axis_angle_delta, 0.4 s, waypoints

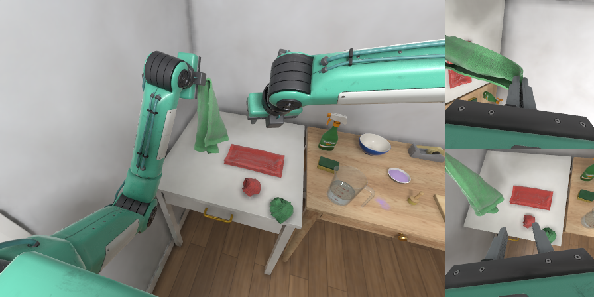R 601 44 1255, 57 19 -80, 33 -94 0, 44. L 702 257 1289, 87 -1 -49, 49 0 87, 3. Base. Head 16 44. Camera 135 23 1586, 69 20 -70, 28 -96 0

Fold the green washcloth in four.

right position: 0.1 -0.5 -3.7; rotation: 0.26 -0.91 -0.33 8.6
left position: 0.1 0.0 0.5; rotation: -0.72 -0.63 0.28 0.2; gripper: 0.1
base: 0.0 0.0 0.0
head: 0.1 0.0
